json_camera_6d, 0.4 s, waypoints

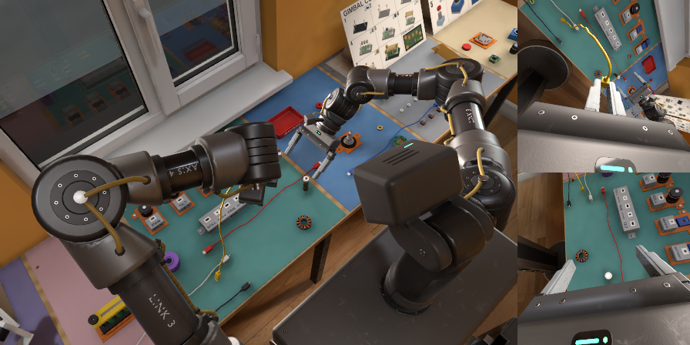R 131 -29 1183, -51 79 35, -64 -62 46, 110. L -5 29 852, 2 25 97, 15 -96 25, 13. Base. Camera 1130, -5 -56 -83
{"right": {"position": [0.131, -0.029, 1.183], "rotation": [-0.576, -0.006, -0.817, -0.641, -0.618, 0.456], "gripper": 0.110}, "left": {"position": [-0.005, 0.029, 0.852], "rotation": [-0.989, -0.137, 0.057, 0.147, -0.958, 0.245], "gripper": 0.013}, "base": [0.000, 0.000, 0.000]}

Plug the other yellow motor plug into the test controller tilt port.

{"right": {"position": [0.126, -0.021, 1.181], "rotation": [-0.581, -0.019, -0.813, -0.632, -0.619, 0.466], "gripper": 0.073}, "left": {"position": [0.012, -0.028, 0.814], "rotation": [-0.989, -0.136, 0.058, 0.146, -0.958, 0.245], "gripper": 0.000}, "base": [0.000, 0.000, 0.001]}
